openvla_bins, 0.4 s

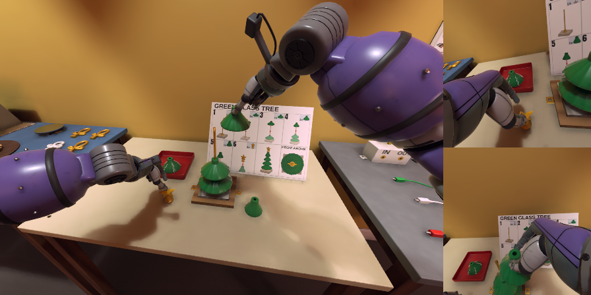R 42 -102 431, -57 55 60, 37 -48 79, 9, tips 14 30 124, 16 64 126, 7 45 62, -10 43 56. L -190 116 549, 29 74 61, 28 55 -79, 16, tips 15 -25 125, 16 -68 126, 6 -44 74, -10 -40 66. Base. Head 8 31. Camera 475, 0 -85 -52

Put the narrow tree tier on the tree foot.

89 125 152 128 131 129 0 129 128 128 128 128 128 128 128 128 128 128 128 128 128 128 128 128 128 41 128 128 128 128 128 128 128 128 128 128 128 128 128 128 128 128 128
